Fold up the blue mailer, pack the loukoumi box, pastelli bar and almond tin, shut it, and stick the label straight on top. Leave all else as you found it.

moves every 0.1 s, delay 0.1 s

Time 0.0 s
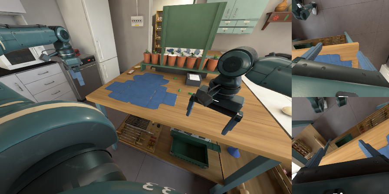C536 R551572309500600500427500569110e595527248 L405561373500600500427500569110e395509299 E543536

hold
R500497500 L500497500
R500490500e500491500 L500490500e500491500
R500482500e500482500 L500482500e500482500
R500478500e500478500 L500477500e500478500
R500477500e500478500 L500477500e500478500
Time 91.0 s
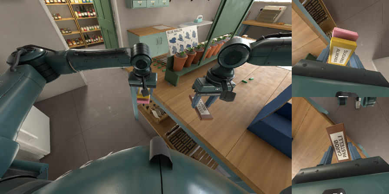C546 R555581314500600500400500496047e614509271 L496585340503597526401500511058e420535315 E506546

B451463560
B449461562
B448460563
R501500500501500500500 B447460564
R500500500 B446459566
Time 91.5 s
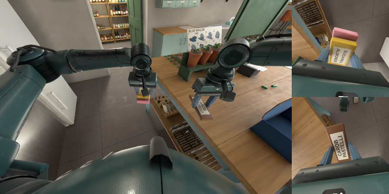C546 R555581315500600500400500496047e614509271 L496585340503597526401500511058e420535315 E506546

B445458567
B445458568
B444458568
B444457568
B444457568
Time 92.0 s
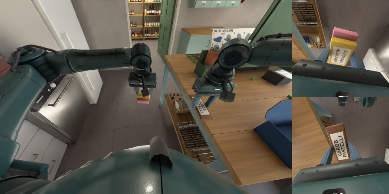C546 R555581314500600500400500496047e614509271 L496585340503597526401500511058e420535315 E506546

B444457568
B445458568
B445458567
B446459566
B447459565
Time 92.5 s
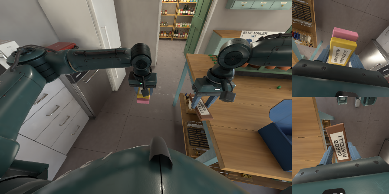C546 R555581314500600500400500496047e614509271 L496585340503597526401500511058e420535315 E506546

B448460564
B449462562
B451463560
B452464558
B454466556
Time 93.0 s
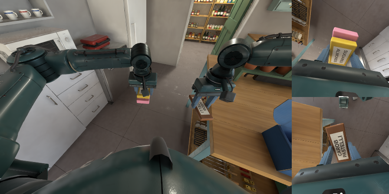C546 R555581314500600500400500496047e614509271 L496585340503597526401500511058e420535315 E506546

B456468553
B458469550
B460470548
B463472545
B465475542
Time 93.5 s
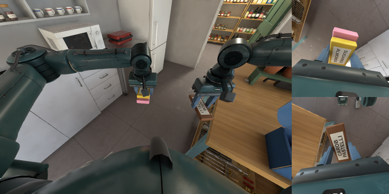C546 R555581315500600500400500496047e614509271 L496585340503597526401500511058e420535316 E506546

B468477538
B471479535
B474481531
B476484528
B479486524
